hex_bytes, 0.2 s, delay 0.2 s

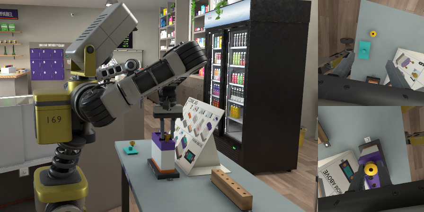R 35 310 1189, 0 100 -1, -99 0 -14, 27. L -131 256 1562, 0 100 0, 97 0 24, 72. Base. Camera 479, 0 16 99, 100 -1 0

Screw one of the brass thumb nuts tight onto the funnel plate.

8008018008137F2D23D4080080080080080080058D800800800
